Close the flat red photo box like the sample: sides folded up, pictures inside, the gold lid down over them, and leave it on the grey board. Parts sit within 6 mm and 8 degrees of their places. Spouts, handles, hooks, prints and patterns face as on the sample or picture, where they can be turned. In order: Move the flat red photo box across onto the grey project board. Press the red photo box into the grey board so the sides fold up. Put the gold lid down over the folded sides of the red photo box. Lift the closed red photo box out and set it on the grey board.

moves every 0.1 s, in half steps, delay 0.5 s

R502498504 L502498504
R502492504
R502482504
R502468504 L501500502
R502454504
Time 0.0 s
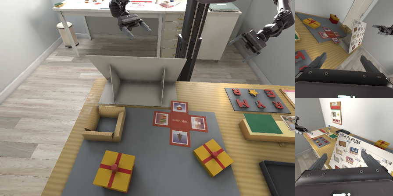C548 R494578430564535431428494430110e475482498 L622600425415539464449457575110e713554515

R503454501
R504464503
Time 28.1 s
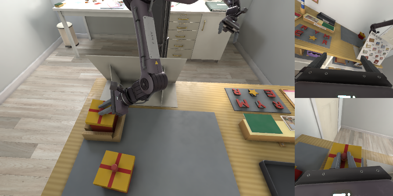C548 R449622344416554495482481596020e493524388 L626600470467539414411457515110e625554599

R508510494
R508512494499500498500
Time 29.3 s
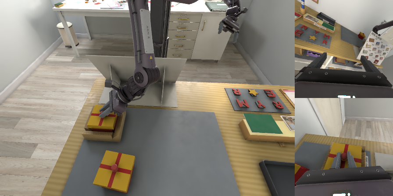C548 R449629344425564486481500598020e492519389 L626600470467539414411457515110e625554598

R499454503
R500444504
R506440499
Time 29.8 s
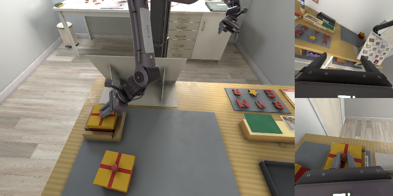C548 R449627344425564485481500598020e491515388 L626600470467540414411457515110e625554598

R557462480500490500500
R570470474500488500500
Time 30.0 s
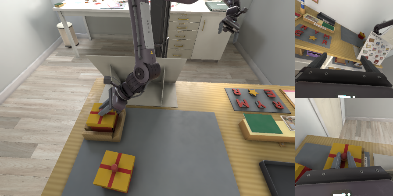C548 R449622344425564485481500598020e492509388 L626600470467539414411457515110e625554598

R575474471498488501500
R579482470498488501500
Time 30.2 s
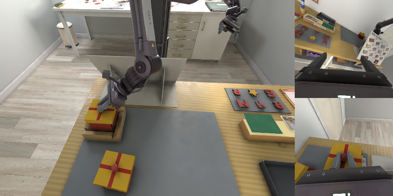C548 R450615343425564485480500598020e492504388 L626600470467539414411457515110e625554598

R579488470500486500500
R573504472500486500500
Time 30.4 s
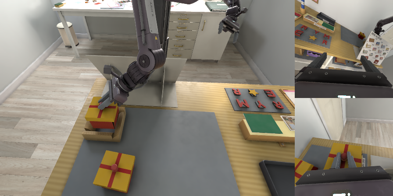C548 R455611341426565483478500597020e492502388 L626600470467539414411457515110e625554598

R566522476500488500500
R553546482500492500500
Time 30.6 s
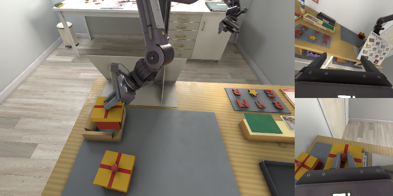C548 R463608338427565479473500596020e492502388 L626600470467539414411457515110e625554598

R542562487498494501500
R533570491498494501500
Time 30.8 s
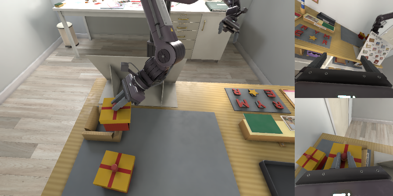C548 R472606334428564476468500595020e492506388 L626600470467539414411457515110e625554598

R527568492500494500500
R520554495
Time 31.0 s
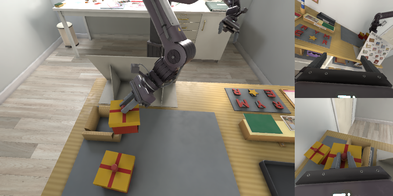C548 R480607331429565472463500593020e493512387 L626600470467539414411457515110e625554598

R511538499
R504522500497498499500
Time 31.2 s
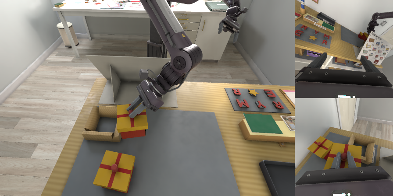C548 R486613329430565471461500592020e495522387 L626600470467540414411457515110e625554598

R501510502
hold
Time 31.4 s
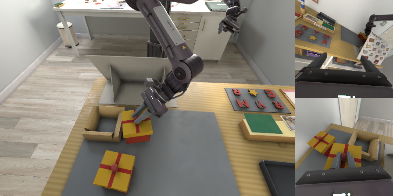C548 R489621328430564469459500591020e497530388 L626600470467540414411457515110e625554599

hold
hold
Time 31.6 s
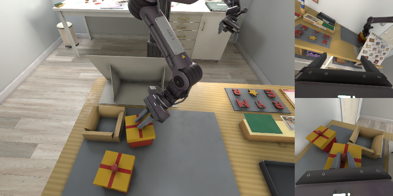C548 R491627327430564469459499591020e499534388 L626600470467540414411457515110e625554599

R499502503500500500520
hold
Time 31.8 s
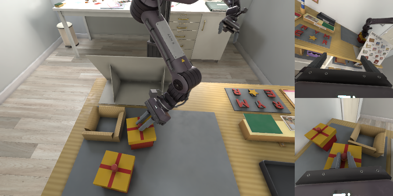C548 R492629327430564468458500591020e499534388 L626600470467539414411457515110e625553599

hold
hold
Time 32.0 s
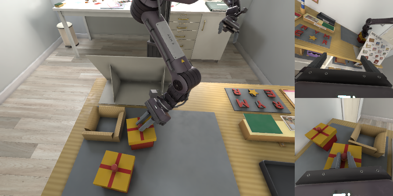C548 R492629327430564467458500591020e499535388 L626600470467539414411457515110e625554598

hold
hold
hold
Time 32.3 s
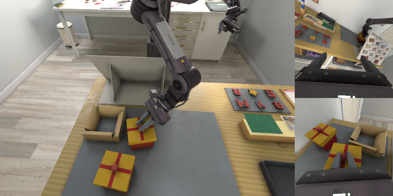C548 R492629327430564467458500591020e499535388 L626600470467539414411457515110e625554598

hold
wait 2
R500492504
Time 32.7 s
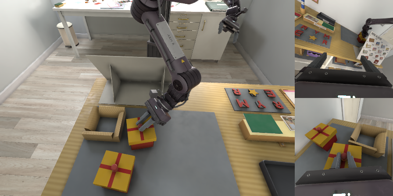C548 R492629327430564467458500591020e499535388 L626600470467539414411457515110e625554598

R503486505
R504476505
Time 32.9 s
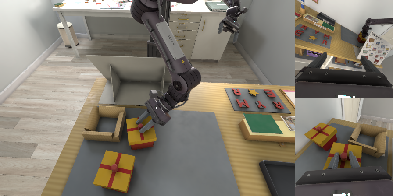C548 R492630327430564468458500591040e499535388 L626600470467539414411457515110e625554598

R507464506
R511454508500496500500
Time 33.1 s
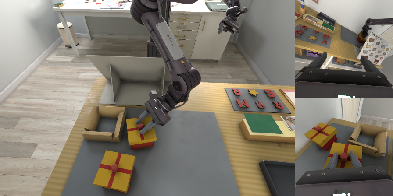C548 R492630327430564468458500591040e499535388 L626600470467540414411457515110e625554599

R515448508500488500500
R519446509500482500500
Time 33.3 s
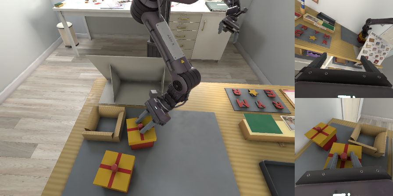C548 R492629327430564467458500591040e499534388 L626600470467539414411457515110e625554599

R521448508500478500500
R519456509500478500500
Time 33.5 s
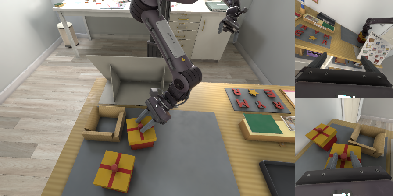C548 R493626327430564467458500591040e498532388 L626600470467539414411457515110e625554599

R514468507500484500500
R509482505500492500500
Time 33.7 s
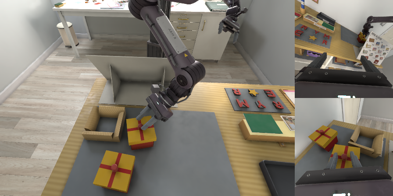C548 R494621328431564466455500589040e496527387 L626600470467539414411457515110e625554598

hold
hold
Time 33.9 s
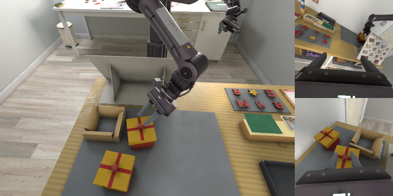C548 R496615328434564460448500586040e494521387 L626600470467539414411457515110e625554599

hold
hold
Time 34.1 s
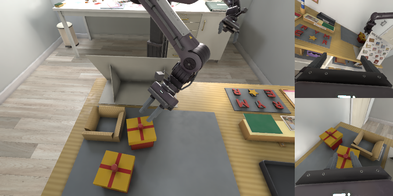C548 R499611329438564455442500581040e493516387 L626600470467539414411457515110e625554598

hold
hold
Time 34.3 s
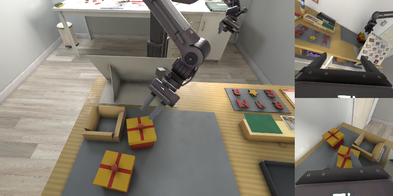C548 R499610329438564454440500580040e493515387 L626600470467539414411457515110e625554598

hold
hold
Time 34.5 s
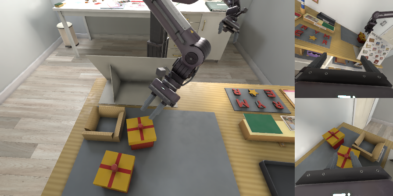C548 R499610329438564454440500580040e493515387 L626600470467540414411457515110e625554598

hold
hold
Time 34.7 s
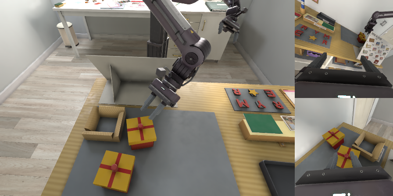C548 R499610329438564454440500580040e493515387 L626600470467539414411457515110e625554598

hold
hold
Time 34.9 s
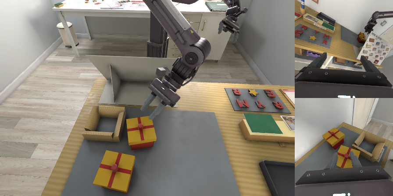C548 R499610329438564454440500580040e493515387 L626600470467539414411457515110e625554598

hold
hold
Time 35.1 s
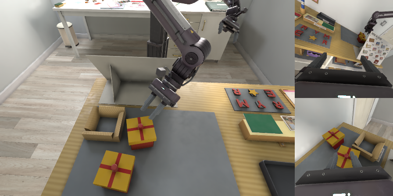C548 R499610329438564454440500580040e493515387 L626600470467540414411457515110e625554598

hold
hold
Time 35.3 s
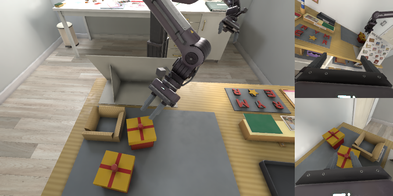C548 R499610329438564454440500580040e493515387 L626600470467540414411457515110e625554598

done
